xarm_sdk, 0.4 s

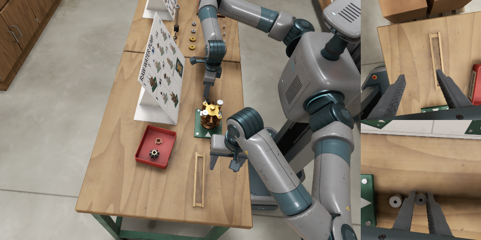R 468 -54 16, 0 0 -100, -18 -98 0, 24. L 451 396 171, 0 0 -100, 100 -6 0, 67. Base. Camera 633 735 944, -4 -56 -83, -100 -2 6
right.set_servo_cartesian([467.9, -54.5, 15.6, -180.0, 0.2, -10.2])
right.set_gripper_position(157)
left.set_servo_cartesian([451.1, 395.8, 171.2, 179.9, 0.1, 86.6])
left.set_gripper_position(443)
base.move(0.0, 0.0, 0.0)

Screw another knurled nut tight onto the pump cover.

right.set_servo_cartesian([470.0, -43.2, 74.3, -180.1, 0.0, 2.6])
right.set_gripper_position(1)
base.move(-0.2, -0.1, 0.0)
